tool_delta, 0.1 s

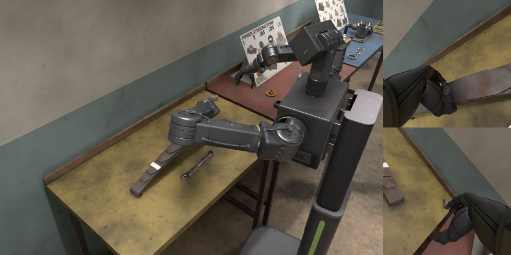R 264 876 1475, 0 100 0, -90 0 44, 58, tips 12 4 105, 18 75 105, 4 74 105, -10 75 102, -23 76 91. L -17 934 1138, 0 100 0, 93 0 -36, 9, tips 14 -22 90, 15 -51 92, 6 -37 62, -8 -34 56, -18 -32 50. Base. Camera 1038, 0 61 79, 100 -1 0

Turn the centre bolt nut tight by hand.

R500500500500500500501t500500500i500500500l500500500 L500501500500500500491t501491497i502506496m500500497r500500497l500500498 B500500500
